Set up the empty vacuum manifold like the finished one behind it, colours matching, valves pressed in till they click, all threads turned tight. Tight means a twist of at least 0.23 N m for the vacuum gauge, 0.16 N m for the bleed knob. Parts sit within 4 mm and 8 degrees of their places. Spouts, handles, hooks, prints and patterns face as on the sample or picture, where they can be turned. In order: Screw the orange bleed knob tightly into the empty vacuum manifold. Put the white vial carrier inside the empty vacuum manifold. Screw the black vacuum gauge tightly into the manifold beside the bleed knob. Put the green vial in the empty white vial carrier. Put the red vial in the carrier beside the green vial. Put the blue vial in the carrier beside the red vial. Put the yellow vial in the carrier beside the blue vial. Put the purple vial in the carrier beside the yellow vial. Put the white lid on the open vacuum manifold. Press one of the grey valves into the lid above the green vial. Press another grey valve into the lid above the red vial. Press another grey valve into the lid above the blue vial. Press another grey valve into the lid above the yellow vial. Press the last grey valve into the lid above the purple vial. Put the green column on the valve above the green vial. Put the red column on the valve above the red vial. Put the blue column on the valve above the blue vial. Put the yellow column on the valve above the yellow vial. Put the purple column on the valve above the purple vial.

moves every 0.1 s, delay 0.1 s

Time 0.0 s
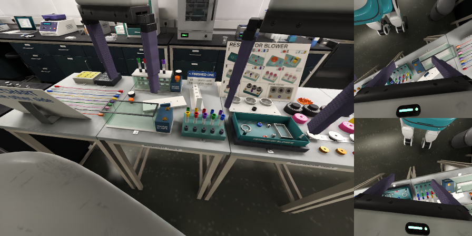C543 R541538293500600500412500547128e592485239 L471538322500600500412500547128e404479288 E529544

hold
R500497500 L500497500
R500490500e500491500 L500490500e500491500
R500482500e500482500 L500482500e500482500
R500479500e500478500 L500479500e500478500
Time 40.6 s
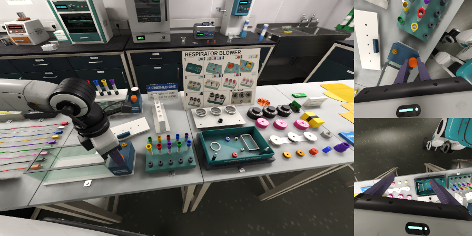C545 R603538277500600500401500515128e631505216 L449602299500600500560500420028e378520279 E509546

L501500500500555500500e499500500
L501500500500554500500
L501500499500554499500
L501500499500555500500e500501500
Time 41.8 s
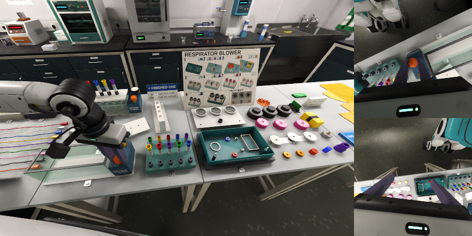C545 R603538277500600500401500515128e631505216 L449603299500600500403500524030e378522279 E509546

L501500500501476500490
hold
hold
hold
L500500500500504500500
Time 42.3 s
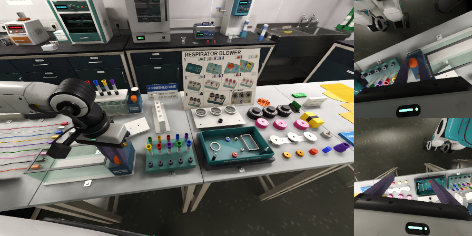C545 R603538277500600500401500515128e631505216 L449603299500600500401500512028e378523279 E509546

L500500500500507500500e501496500
L501500500501509500500
L501500500501512500500
L501500500501515500500
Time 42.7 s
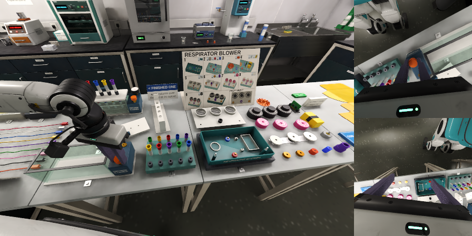C545 R603538277500600500401500515128e631505216 L449603300500600500402500520028e378522279 E509546

L501500500501517500500
L501500500501517500500
L501500500501518500500
L501500500500521500500
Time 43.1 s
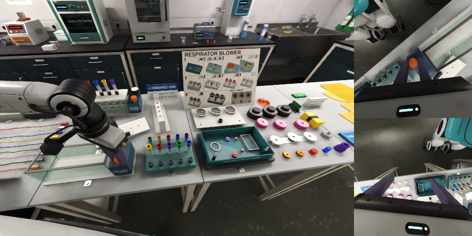C545 R603538277500600500401500515128e631505216 L449603299500600500408500539029e378522279 E509546

L501500500500522500500
L501500500500521500500
L502500500500519500500
L502500500500516499500
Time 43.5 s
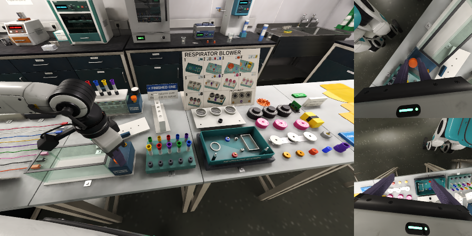C545 R603538277500600500401500515128e631505216 L449603299500600500419500559029e378523279 E509546

L502500501500513499500
hold
hold
L502500500500504500512
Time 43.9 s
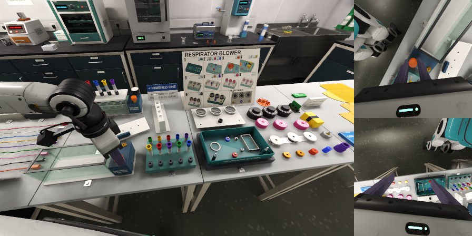C545 R603538277500600500401500515128e631505216 L449603300500600500427500569028e378523278 E509546

hold
hold
hold
hold
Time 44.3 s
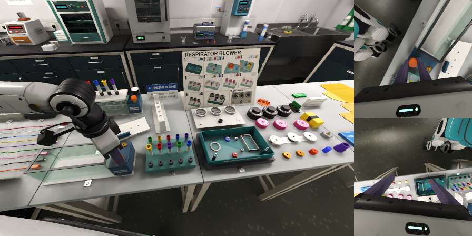C545 R603538277500600500401500515128e631505216 L449603299500600500428500570039e378523279 E509546

hold
L499499500
L499491500e499493497
L501483503500499500516
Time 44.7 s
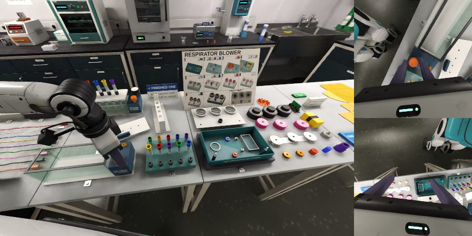C545 R603538277500600500401500515128e631505216 L449603299500600500430500571040e378523279 E509546

L507480519500492500500
L512482539500485500500
L517490553500480500500
L520498559500477500500e534491531
